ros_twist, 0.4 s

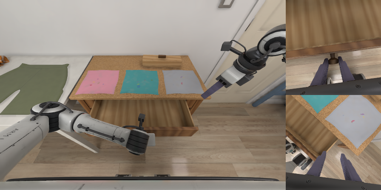R 459 -310 938, 18 11 -98, 56 -83 1, 49. L 316 16 721, 31 0 -95, 1 -100 0, 33. Base. Head 0 50. Camera 147 0 1296, 64 0 -77, 0 -100 0

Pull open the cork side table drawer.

right_twist: {linear: {x: 0.000, y: 0.000, z: 0.000}, angular: {x: 0.00, y: 0.00, z: 0.00}}
right_gripper: {position: 0.049}
left_twist: {linear: {x: 0.000, y: 0.000, z: 0.000}, angular: {x: 0.00, y: 0.00, z: 0.00}}
left_gripper: {position: 0.054}
cmd_vel: {linear: {x: 0.000, y: 0.000}, angular: {z: 0.000}}
head: {pan: 0.00, tilt: 0.00}
